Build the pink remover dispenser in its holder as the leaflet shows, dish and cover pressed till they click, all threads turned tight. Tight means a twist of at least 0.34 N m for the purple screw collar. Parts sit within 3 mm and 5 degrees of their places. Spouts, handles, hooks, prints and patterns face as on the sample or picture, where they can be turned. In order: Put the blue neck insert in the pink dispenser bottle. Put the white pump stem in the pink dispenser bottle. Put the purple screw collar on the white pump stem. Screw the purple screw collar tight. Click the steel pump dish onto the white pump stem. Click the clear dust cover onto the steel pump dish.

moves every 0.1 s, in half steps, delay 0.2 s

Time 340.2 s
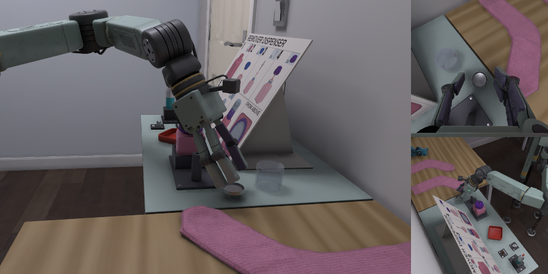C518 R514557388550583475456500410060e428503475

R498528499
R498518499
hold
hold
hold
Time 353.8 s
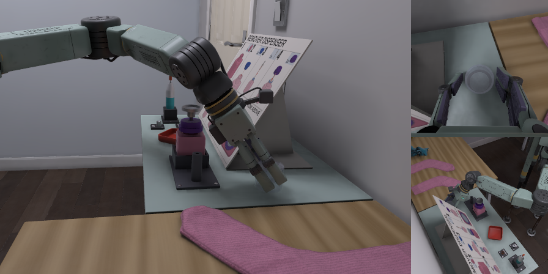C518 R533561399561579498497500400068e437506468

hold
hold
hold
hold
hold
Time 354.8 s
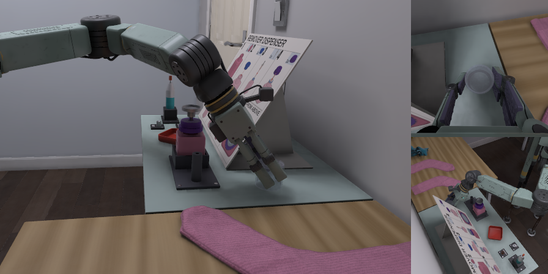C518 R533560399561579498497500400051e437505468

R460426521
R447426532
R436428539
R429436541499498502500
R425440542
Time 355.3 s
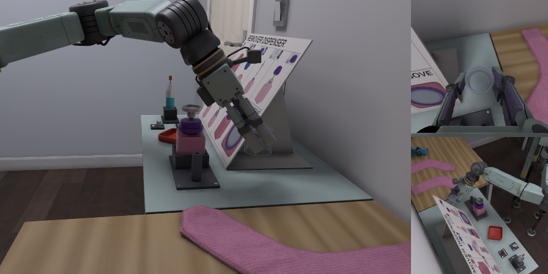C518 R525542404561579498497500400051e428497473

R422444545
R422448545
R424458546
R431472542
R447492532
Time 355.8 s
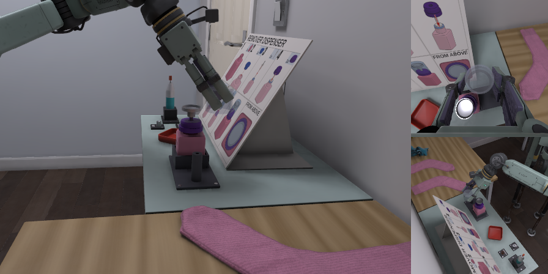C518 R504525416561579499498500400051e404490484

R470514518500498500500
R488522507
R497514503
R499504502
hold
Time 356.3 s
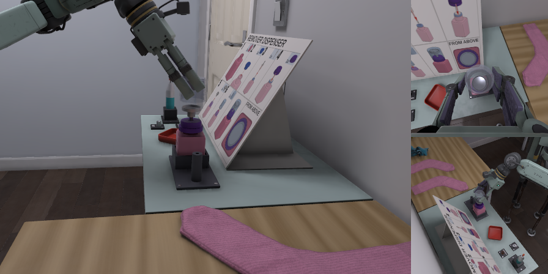C518 R494526422561579499499500400051e395492487

hold
R501506498
R501512498
R500518500
R500520500
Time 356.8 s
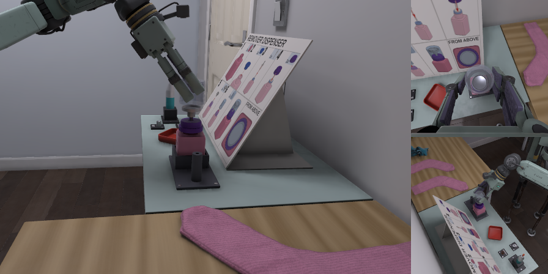C518 R494527422561579499499500400051e395493487

R498524499
R498524499
R500524500
R500524500
R500524500
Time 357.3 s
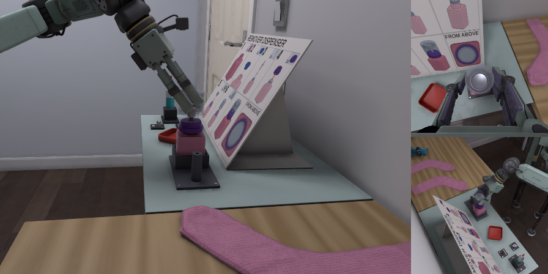C518 R494533422561579499499500400051e395495488

R500522500
R500522500
R500520500
R500516500
R500520500
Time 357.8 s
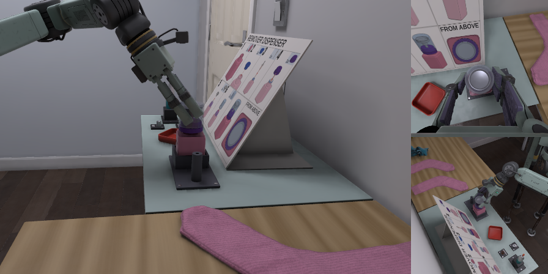C518 R494538422561579499499500400051e395498489

R500522500
R500520500
R500514500
R500508500
hold
R500506500
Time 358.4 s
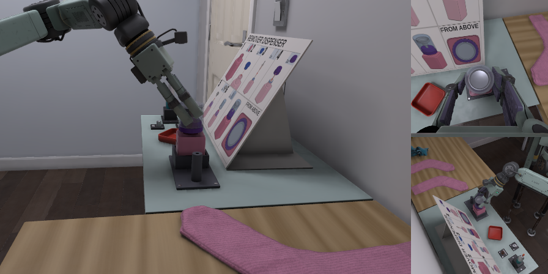C518 R494538422562579499499500400051e395498489

hold
hold
R500500500500500500500
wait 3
R502502501500500500513
hold
R500500500
hold
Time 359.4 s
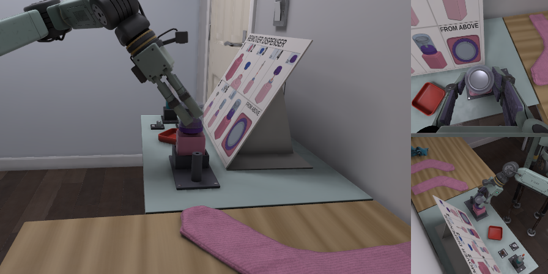C518 R494538422561579499499500400052e395498489

hold
hold
R500498500501500504500
R500492500499500516500
R500484500500500527500
R500476500500500535500
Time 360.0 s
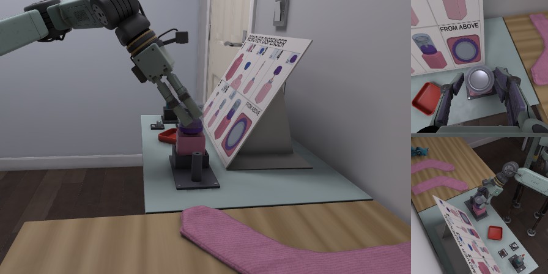C518 R494538422560580499499500400064e396497488

R500474500501500538500
R500472500501500540500
R500472500502500536500
R500472500500500534500
R498478499501500525500
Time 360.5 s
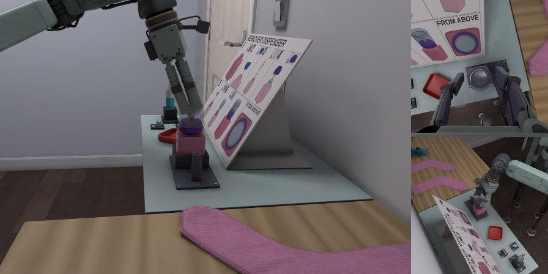C518 R494532422530595499499500400064e409487480

R500488500500500513500
R500496500501500504500
hold
hold
R500500500501500504464
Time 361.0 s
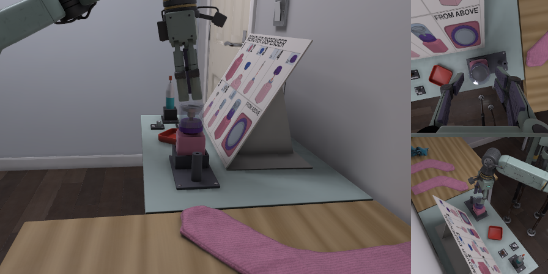C518 R494528422515599500499500400064e414484477

R502500501500500513500
R504502499501500519500
R504504499500500521500
R502502499499500516500
R500506500
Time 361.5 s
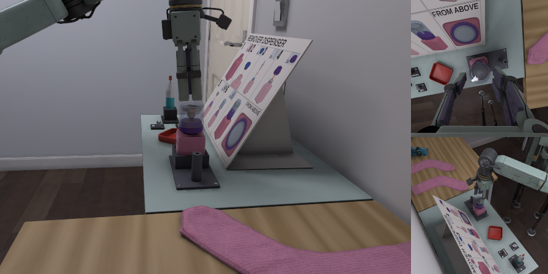C518 R494528422505600500499500400046e420484473

R500508500
R500510500
R500510500
R500512500
R500512500
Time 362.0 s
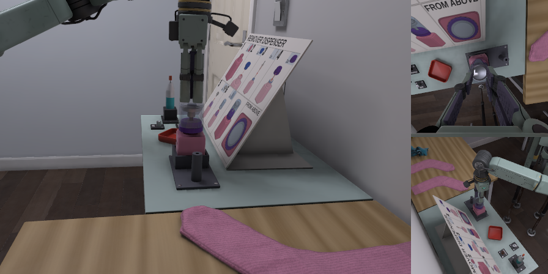C518 R494529422500600499499499400028e421484473

R500512500
R500516500
R500520500
R500524500
R501528502
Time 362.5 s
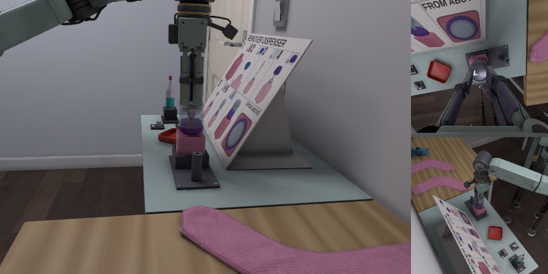C518 R494531422501600500499500400028e421485473

R501532502
R501538502
R500542500501500502500
R504504501500500500500
R502502501499500502500
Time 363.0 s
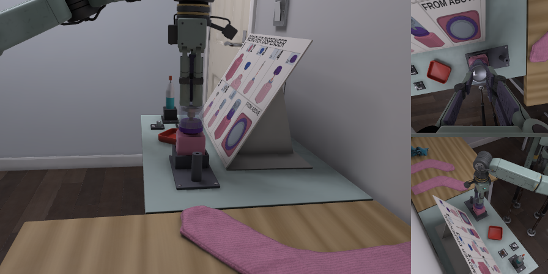C518 R494531422501600500499500400028e421485473

hold
hold
R500504500
hold
R500502500500500500540
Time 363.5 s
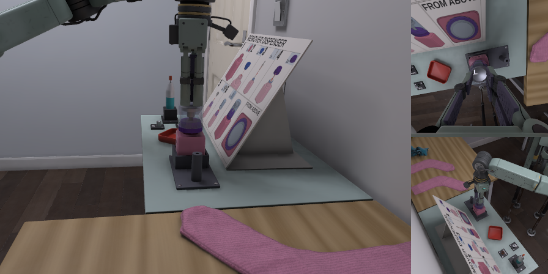C518 R495531422501600500499500400028e421485473

R498488501499500502540
R496468501499500502540
R492444500500500500540
R486428498500500500533
R479426500
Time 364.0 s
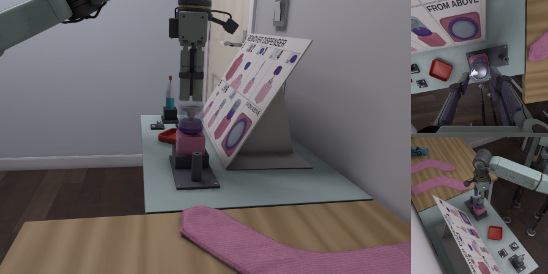C518 R494527422500600499499499400046e421483472

R472428502
R472440502
R477454499
R488474498
hold
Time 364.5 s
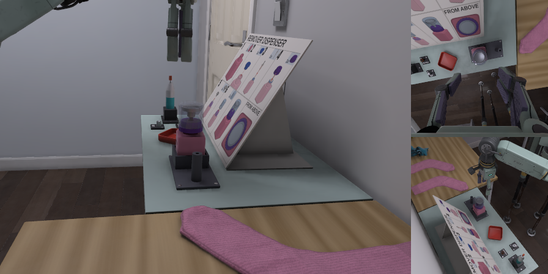C518 R487508422500600499499499400075e416474470

hold
hold
hold
hold
hold
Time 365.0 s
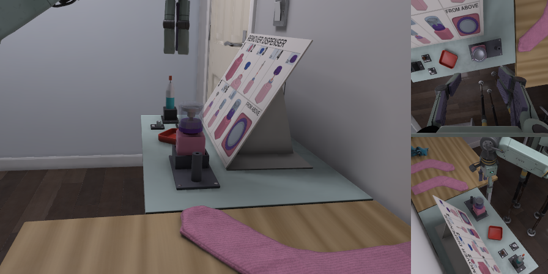C518 R487506422500600500499500400075e416473470

hold
hold
hold
hold
hold
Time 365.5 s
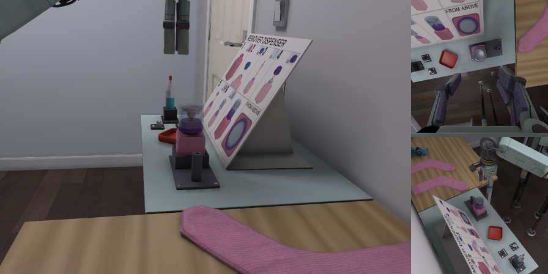C518 R487506422500600500499500400075e416473470

done
